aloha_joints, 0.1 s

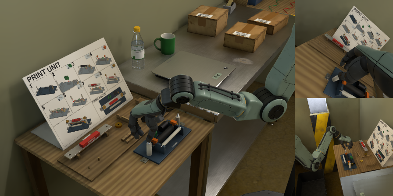R joints -5 16 102 -29 -92 46, 646 -43 52, 3 -1 -100, 66 -75 3, 22, tips 20 36 148, 31 77 150, 8 76 149, -13 49 72. Torso joints 718. Base. Camera 815 840 813, -17 -81 -56, -98 22 -2
[-0.082, 0.275, 1.784, -0.513, -1.599, 0.796, 0.19, 0.020, 0.036, 0.148, 0.031, 0.077, 0.150, 0.008, 0.076, 0.149, -0.013, 0.049, 0.072, 0.718, 0.000, 0.000, 0.000]

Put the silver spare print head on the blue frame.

[-0.033, 0.380, 1.659, -0.489, -1.567, 0.765, 0.24, 0.020, 0.031, 0.148, 0.031, 0.080, 0.150, 0.008, 0.080, 0.149, -0.013, 0.049, 0.078, 0.718, 0.000, 0.000, 0.000]
